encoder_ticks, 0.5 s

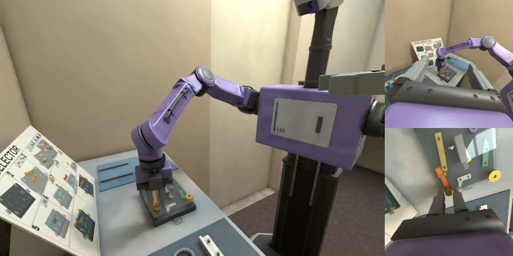R joints 116 13 36 64 -19 -78 -19, 626 -171 61, 0 0 -100, -93 38 0, 23. L joints 151 84 54 126 -11 -37 140, 446 145 402, 39 -92 -9, -92 -39 -3, 94. Torso joints 714. Base. Camera 822 230 429, -61 -73 -31, -76 65 -2
3373,2197,2455,2775,1827,1162,1832,23,3763,3002,2659,3480,1922,1624,3642,94,714,0,0,2048

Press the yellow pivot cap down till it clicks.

3386,2198,2457,2774,1837,1147,1835,23,3763,3001,2659,3480,1922,1625,3641,94,714,0,0,2048
